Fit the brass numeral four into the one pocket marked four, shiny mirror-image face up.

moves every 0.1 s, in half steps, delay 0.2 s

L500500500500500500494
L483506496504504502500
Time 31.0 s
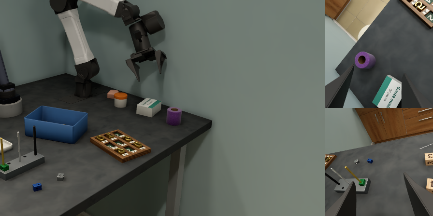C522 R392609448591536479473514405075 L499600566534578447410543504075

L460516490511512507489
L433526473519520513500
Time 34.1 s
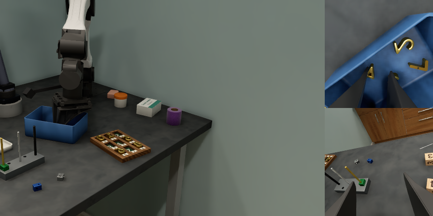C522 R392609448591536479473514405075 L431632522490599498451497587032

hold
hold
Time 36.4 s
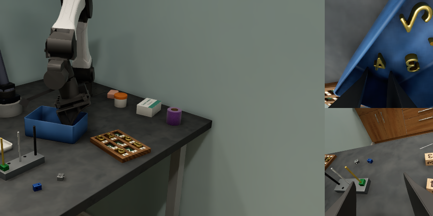C522 R392609448591536479473514405075 L439633522527596500482505598032

L495534504506504498500
L495530504
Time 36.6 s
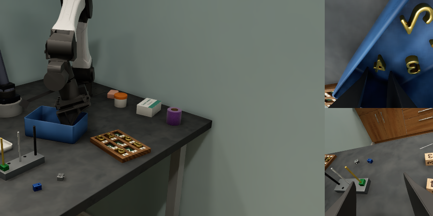C522 R392609448591536479473514405075 L439634522527596500482505598032

L497528505
hold
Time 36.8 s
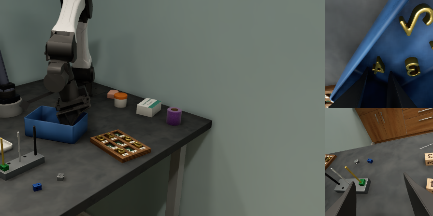C522 R392609448591536479473514405075 L438635522527596500482505598032

hold
L497522503503504497468
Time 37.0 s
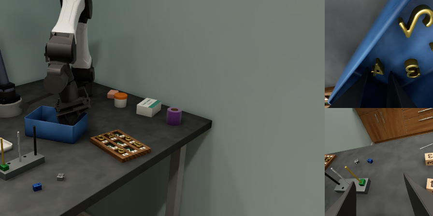C522 R392609448591536479473514405075 L438636523527596501482504598032

hold
hold
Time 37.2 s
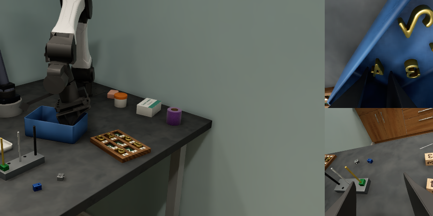C522 R392609448591536479473514405075 L438636523527596501482504598032

hold
hold
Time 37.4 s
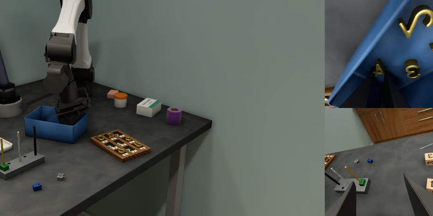C522 R392609448591536479473514405075 L438636522527596501482504598018

hold
L496470508
L496422514503508500500
L499380514502512506500
L505352506499520514500
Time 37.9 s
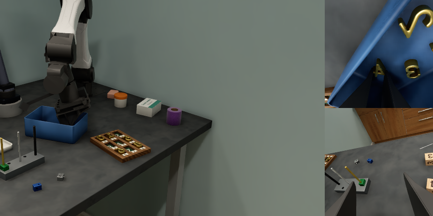C522 R392609448591536479473514405075 L438636523527596501482504598018

L527366488495536522500
L552404477496552527500
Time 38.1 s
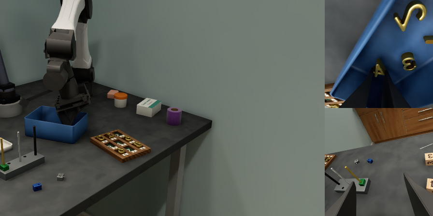C522 R392609448591536479473514405075 L439630523526596503484502599018

L579452467492566525500
L594484459487578519500
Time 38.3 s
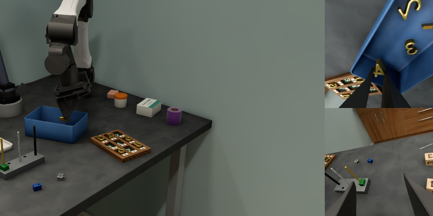C522 R392609448591536479473514405075 L440620520523597497489505599018

L597510460486588512500
L597520457483594504500
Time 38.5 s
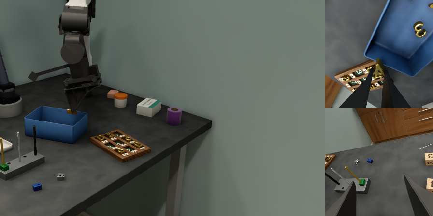C522 R392609448591536479473514405075 L448614517518598491500509600018

L601518449476596497500
L604514443472594489500
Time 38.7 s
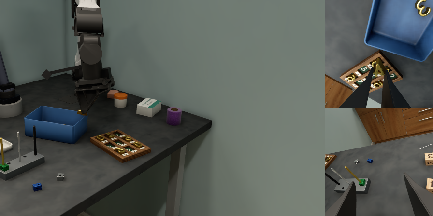C522 R392609448591536479473514405075 L455616517513599489516509598018

L604518440473592481500
L601526443476588475500
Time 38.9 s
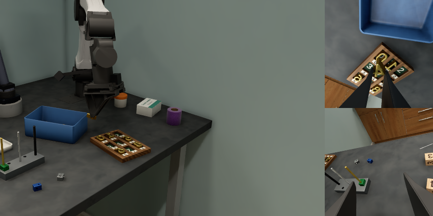C522 R392609448591536479473514405075 L464617515510598482538513591018

L590546458482582476500
L575562473490572479500
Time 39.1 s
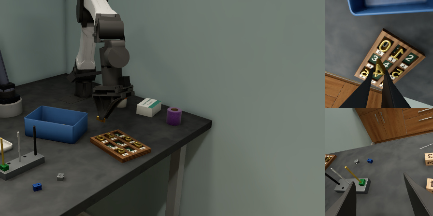C522 R392609448591536479473514405075 L469618513510597477551515585018

L554568486495552488500
L530568495500532494500
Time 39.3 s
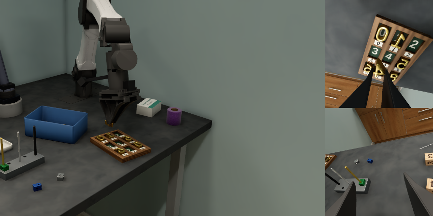C522 R392609448591536479473514405075 L475621511511595472565514574018

L511564504504518502500
L501554507
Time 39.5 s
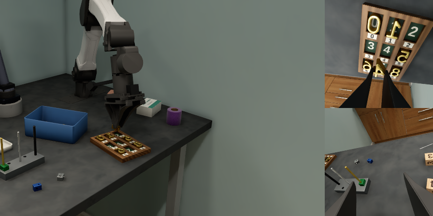C522 R392609448591536479473514405075 L479623510512594469574512566018

L500540503504506505500
hold
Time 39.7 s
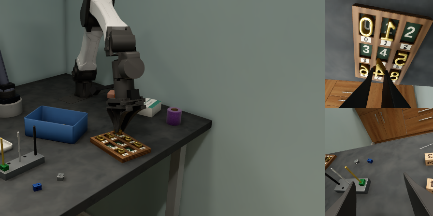C522 R392609448591536479473514405075 L480627511511595471577510563018

L503526497501502504500
hold
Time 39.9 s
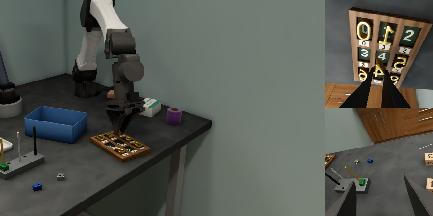C522 R392609448591536479473514405075 L480628511511595471577510563018

L503526497
L506528495500504503500
L509532495498504501500
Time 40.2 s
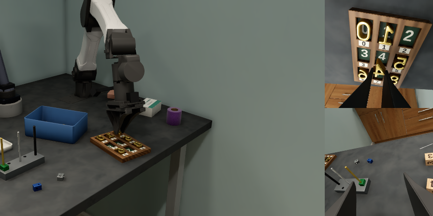C522 R392609448591536479473514405075 L480628511511595471577510563018

L510536494
L510542494500504500500
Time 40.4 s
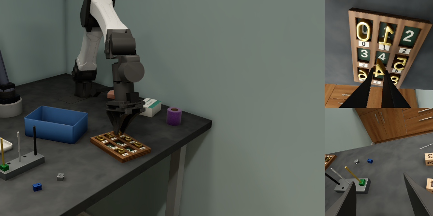C522 R392609448591536479473514405075 L480628511511595471577510563018

L509544498501504502500
L507544499
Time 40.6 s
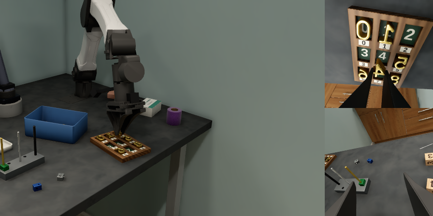C522 R392609448591536479473514405075 L480628510511595470577510562018

L507540502
L505534503503502503500
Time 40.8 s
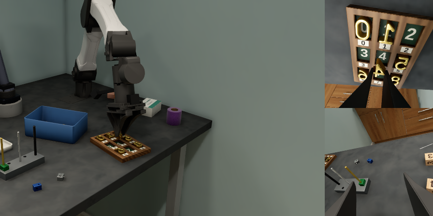C522 R392609448591536479473514405075 L480630510512595470578510562018

hold
hold
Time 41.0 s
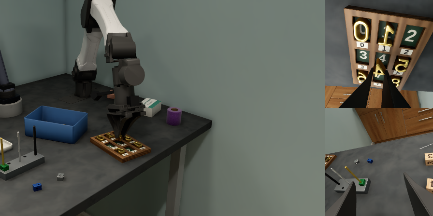C522 R392609448591536479473514405075 L481630510511595470578510562018

L507526499500502503500
L509526498498502501500
L509528498
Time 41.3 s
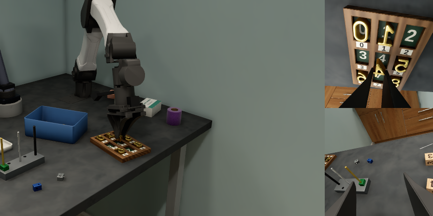C522 R392609448591536479473514405075 L481631510511595470578510562018

L506532500
L504532502
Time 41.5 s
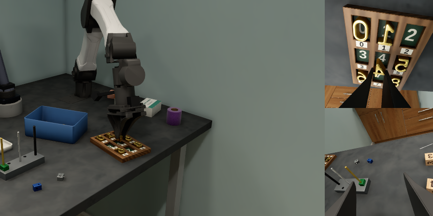C522 R392609448591536479473514405075 L481631510512595470578510562018

L503532503
L503536503503502503500
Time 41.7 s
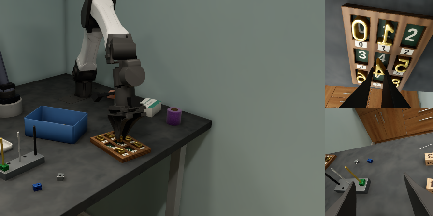C522 R392609448591536479473514405075 L481631510512595470578510562018

L501540504
L501544504504502505500
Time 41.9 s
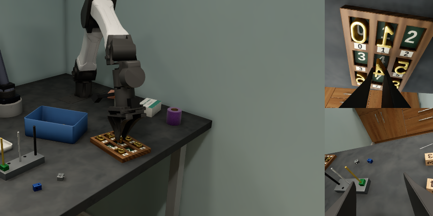C522 R392609448591536479473514405075 L481632510512595470578510562018

L501548504
L501546504
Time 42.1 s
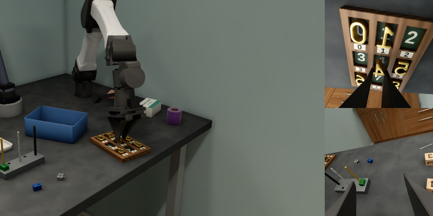C522 R392609448591536479473514405075 L481632510512594470578510562018

L503538503504502505500
L501520502501502502500
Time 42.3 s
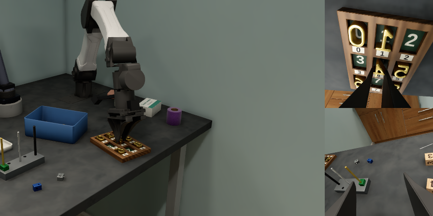C522 R392609448591536479473514405075 L481634510511595470578510562018

L499506498
L499502498500500500500
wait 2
L500502500500500500510
L500504500500500500505
hold
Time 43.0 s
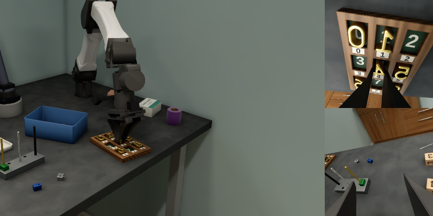C522 R392609448591536479473514405075 L481634510511595470578510562018

hold
L500500500
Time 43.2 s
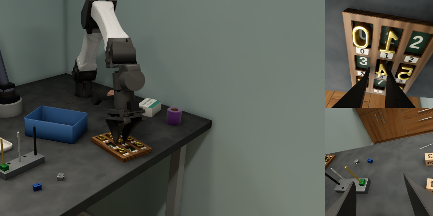C522 R392609448591536479473514405075 L481634510511595470578510562026

L503476497495500497500
L506452495488500495500
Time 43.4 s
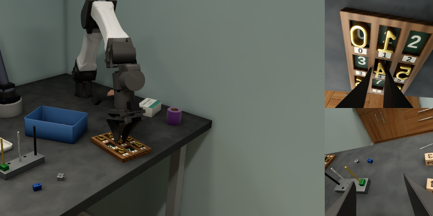C522 R392609448591536479473514405075 L481634510511595470578510562023

L506434492484500493500
L507418486478500490500
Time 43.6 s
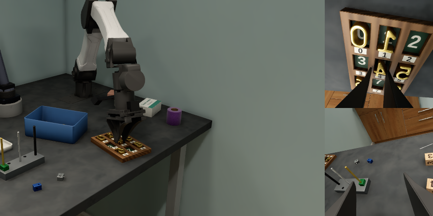C522 R392609448591536479473514405075 L481634510511595470578510562023

L505402485471498488500
L505396485464498489510
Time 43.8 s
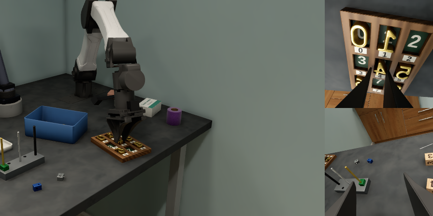C522 R392609448591536479473514405075 L481633510512594469578511562023

L502398493461496488500
L498404501460496487514
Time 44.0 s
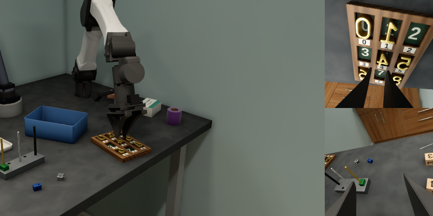C522 R392609448591536479473514405075 L481628509514593465578512561023

L496414508461496488500
L493424514461496488511
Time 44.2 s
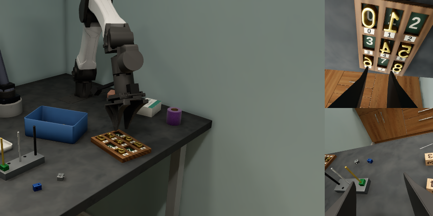C522 R392609448591536479473514405075 L481620509517589457579514560043

L493434516463496490500
L490444519465496490510
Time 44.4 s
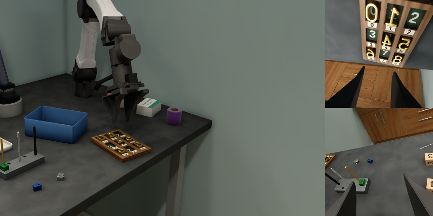C522 R392609448591536479473514405075 L481616510519586453579515560043

L491452521467498492500
L490458519469498492510
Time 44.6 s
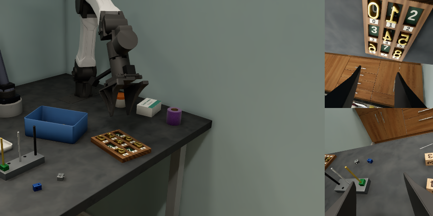C522 R392609448591536479473514405075 L480612512522582448579517559054

L491466518474498494500
L492472515
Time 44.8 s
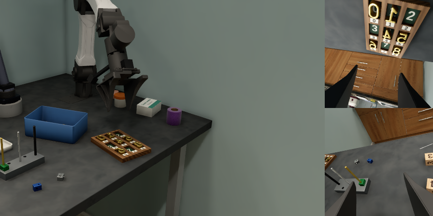C522 R392609448591536479473514405075 L478610516524578443579518558074

L495478507
L498482501
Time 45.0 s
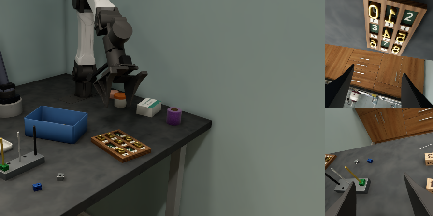C522 R392609448591536479473514405075 L477609517525576440579519558074

hold
L500484497
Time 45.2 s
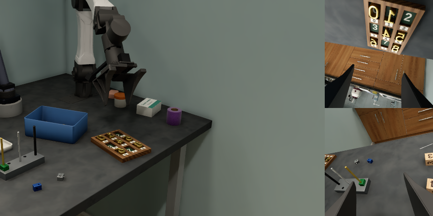C522 R392609448591536479473514405075 L477608519526574439579520558074

hold
hold
